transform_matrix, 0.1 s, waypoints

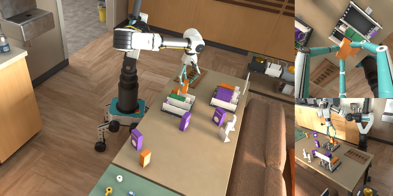R 382 -378 971, 8 9 -99, -96 26 -5, 36, tips 0 -18 196, 26 10 198, -26 9 199. Base. Camera 176 -1575 1781, -1 78 -63, 99 8 8
matrix: -0.255 -0.964 0.080 0.382 -0.960 0.262 0.095 -0.378 -0.112 -0.053 -0.992 0.971; gripper: 0.036; thumb: 0.000 -0.018 0.196; index: 0.026 0.010 0.198; middle: -0.026 0.009 0.199
base: 0.000 0.000 0.000

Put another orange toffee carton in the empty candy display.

matrix: -0.330 -0.941 0.080 0.374 -0.935 0.337 0.109 -0.367 -0.129 -0.039 -0.991 0.951; gripper: 0.021; thumb: 0.000 -0.014 0.195; index: 0.004 0.004 0.192; middle: -0.005 0.003 0.193
